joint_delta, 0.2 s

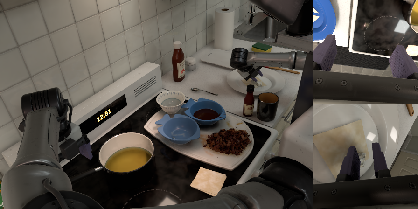R joints 68 54 -75 82 -137 112 46, 551 -515 961, -14 -66 -73, -37 -65 66, 25. L joints -16 119 20 105 -63 85 35, 431 455 1187, 0 0 -100, 21 -98 0, 94. Torso joints 422. Base. Camera -90 550 1677, 66 -48 -58, -64 -77 -10

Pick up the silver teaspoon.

R504501501502501505497500 B500500500
